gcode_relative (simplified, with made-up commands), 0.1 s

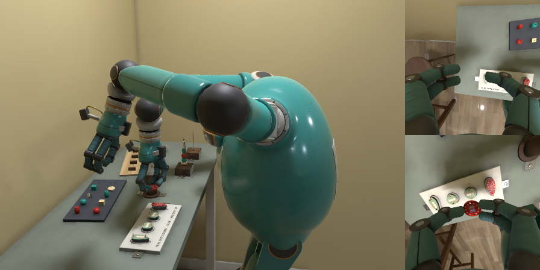R 315 229 108, 0 0 -100, -25 -97 0, 23, tips 0 -22 130, 12 18 130, -12 18 131. L 388 399 233, 31 14 -94, 2 -99 -15, 40, tips 0 29 129, 12 -28 131, -12 -28 131. Base. Camera -1 1184 577, 16 -94 -30, -99 -17 -1

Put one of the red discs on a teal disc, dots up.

T1 G91 G1 X0.0 Y1.3 Z-13.2 A0.1 B0.2 C0.0 S7.8
T2 G91 G1 X0.0 Y0.0 Z0.0 A0.0 B0.0 C0.0 S39.9
